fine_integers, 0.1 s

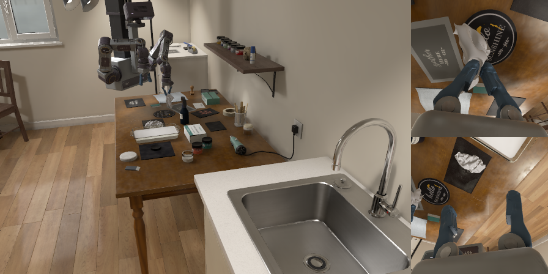R 365 -214 323, 0 0 -100, 0 -100 0, 72. L 308 70 159, 0 0 -100, -71 -71 0, 2. Base. Camera 1780 -1808 898, -48 77 -42, 86 52 -2
36496,-21432,32308,-31411,8,-9,7200,30846,6997,15915,28991,-11994,18,167,0,0,0

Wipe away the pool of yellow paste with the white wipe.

36501,-21436,32314,-31421,10,-8,7200,32471,7559,17485,29014,-12010,10,0,3,-3,-2
